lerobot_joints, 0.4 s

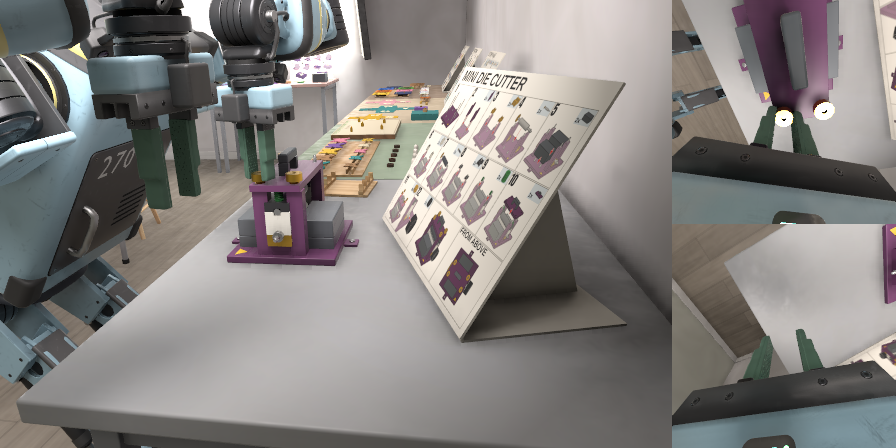R joints 149 78 -93 128 109 -105 64, 370 -355 188, 0 0 -100, 20 98 0, 34. L joints 136 0 -87 102 104 -90 -12, 362 -83 141, 0 1 -100, 91 -42 0, 22. Torso joints 333. Base. Camera 607 -793 311, -18 93 -33, 98 17 -4
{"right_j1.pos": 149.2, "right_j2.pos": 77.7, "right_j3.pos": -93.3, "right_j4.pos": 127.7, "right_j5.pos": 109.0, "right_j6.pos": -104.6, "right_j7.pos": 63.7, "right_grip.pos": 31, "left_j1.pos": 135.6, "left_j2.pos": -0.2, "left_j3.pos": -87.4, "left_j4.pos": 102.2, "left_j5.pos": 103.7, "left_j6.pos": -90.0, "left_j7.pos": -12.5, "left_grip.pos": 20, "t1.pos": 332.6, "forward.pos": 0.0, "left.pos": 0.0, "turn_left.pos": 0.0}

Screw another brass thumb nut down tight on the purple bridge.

{"right_j1.pos": 149.3, "right_j2.pos": 77.7, "right_j3.pos": -93.3, "right_j4.pos": 127.6, "right_j5.pos": 109.1, "right_j6.pos": -104.7, "right_j7.pos": 63.7, "right_grip.pos": 31, "left_j1.pos": 132.6, "left_j2.pos": -0.5, "left_j3.pos": -84.4, "left_j4.pos": 102.1, "left_j5.pos": 101.1, "left_j6.pos": -93.3, "left_j7.pos": -62.6, "left_grip.pos": 11, "t1.pos": 331.9, "forward.pos": 0.0, "left.pos": 0.0, "turn_left.pos": 0.0}
